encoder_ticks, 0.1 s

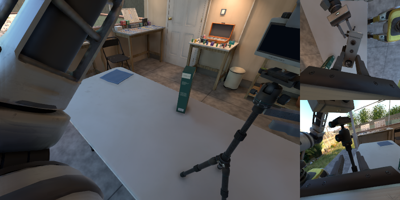R joints 38 8 -5 88 -74 98 -54, 439 -36 416, -27 96 -2, 96 27 -2, 38. L joints 133 3 -97 53 128 -112 121, 436 12 602, 1 0 -100, -91 40 0, 34. Torso joints 477. Base. Camera 109 54 624, 62 49 -61, 62 -79 0
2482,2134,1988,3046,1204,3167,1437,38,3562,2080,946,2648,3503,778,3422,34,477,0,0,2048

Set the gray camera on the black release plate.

2476,2130,1982,3050,1195,3160,1423,38,3560,2088,947,2664,3502,786,3429,28,478,0,0,2048
